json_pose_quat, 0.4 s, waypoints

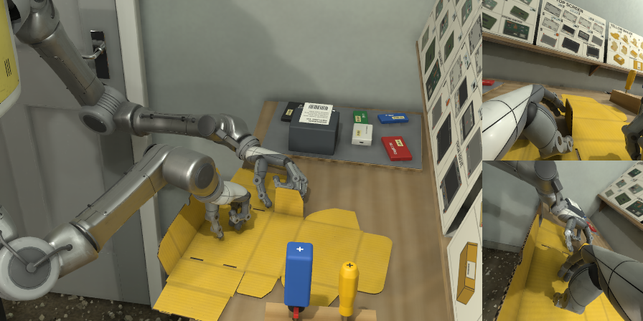R 573 73 26, 0 -1 -100, 54 84 -1, 31, tips 15 30 134, 25 77 135, 7 77 135, -10 43 71. L 672 197 25, 24 -76 -61, -96 -7 -28, 50, tips 14 -23 133, 25 -89 135, 7 -90 135, -11 -44 67. Base. Camera 809 -995 880, -16 83 -53, 98 18 -1
{"right": {"position": [0.573, 0.073, 0.026], "rotation": [0.001, 0.279, 0.960, -0.004], "gripper": 0.031, "thumb": [0.015, 0.030, 0.134], "index": [0.025, 0.077, 0.135], "middle": [0.007, 0.077, 0.135], "ring": [-0.010, 0.043, 0.071]}, "left": {"position": [0.672, 0.197, 0.025], "rotation": [0.194, 0.615, -0.653, 0.397], "gripper": 0.050, "thumb": [0.014, -0.023, 0.133], "index": [0.025, -0.089, 0.135], "middle": [0.007, -0.090, 0.135], "ring": [-0.011, -0.044, 0.067]}, "base": [0.000, 0.000, 0.000]}

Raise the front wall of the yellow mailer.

{"right": {"position": [0.589, 0.077, 0.006], "rotation": [0.001, 0.251, 0.968, -0.007], "gripper": 0.036, "thumb": [0.014, 0.025, 0.134], "index": [0.026, 0.077, 0.135], "middle": [0.007, 0.076, 0.135]}, "left": {"position": [0.671, 0.197, 0.022], "rotation": [0.184, 0.611, -0.657, 0.402], "gripper": 0.066, "thumb": [0.012, -0.011, 0.134], "index": [0.025, -0.092, 0.135], "middle": [0.007, -0.091, 0.135]}}
